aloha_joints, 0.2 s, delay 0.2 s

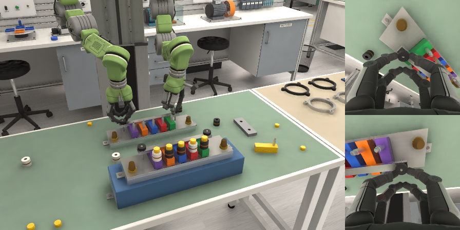R joints -23 -13 81 22 46 -123 151, 442 -30 80, -16 -1 -99, 9 -100 0, 15, tips 13 -16 146, 18 16 146, -18 7 146, -18 -6 146. L joints 1 -15 40 86 75 -157 -147, 413 173 84, -9 -11 -99, 80 -60 0, 21, tips 19 20 147, 18 -17 147, -18 -5 146, -18 7 146. Torso joints 770. Base. Camera 1433 -18 680, -84 16 -52, 19 98 0
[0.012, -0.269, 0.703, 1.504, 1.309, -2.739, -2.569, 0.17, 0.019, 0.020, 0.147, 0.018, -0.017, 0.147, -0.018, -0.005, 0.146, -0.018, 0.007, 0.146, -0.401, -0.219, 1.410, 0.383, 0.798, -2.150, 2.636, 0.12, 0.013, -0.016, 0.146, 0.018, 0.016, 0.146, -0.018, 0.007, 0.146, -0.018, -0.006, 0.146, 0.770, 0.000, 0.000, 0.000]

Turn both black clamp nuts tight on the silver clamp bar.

[0.012, -0.267, 0.704, 1.499, 1.308, -2.739, -2.568, 0.29, 0.019, 0.029, 0.147, 0.018, -0.026, 0.147, -0.018, -0.022, 0.147, -0.018, 0.024, 0.146, -0.402, -0.204, 1.397, 0.387, 0.786, -2.135, 2.630, 0.30, 0.018, -0.030, 0.147, 0.018, 0.029, 0.146, -0.018, 0.024, 0.146, -0.018, -0.024, 0.146, 0.770, 0.000, 0.000, 0.000]
